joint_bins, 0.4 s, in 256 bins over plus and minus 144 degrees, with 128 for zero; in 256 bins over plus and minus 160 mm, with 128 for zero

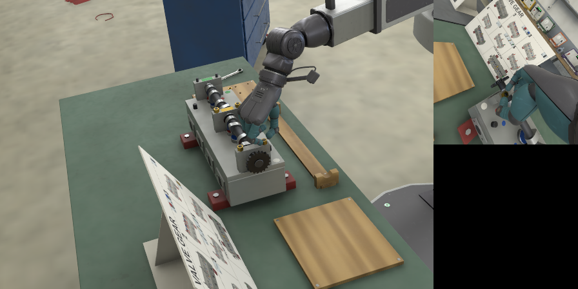R joints -12 86 103 11 -52 -21, 708 183 148, 0 -2 -100, 88 47 -1, 3, tips 18 31 104, 19 64 105, 6 35 84, -8 30 73, -18 30 66. Torso joints 711. Base. Camera 1052 1185 850, -19 -81 -55, -95 30 -12

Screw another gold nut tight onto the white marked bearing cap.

130 128 138 135 125 115 9 128 128 128 127 128 128 128 129 129 127 129 131 128 128 128 128 128 128 128
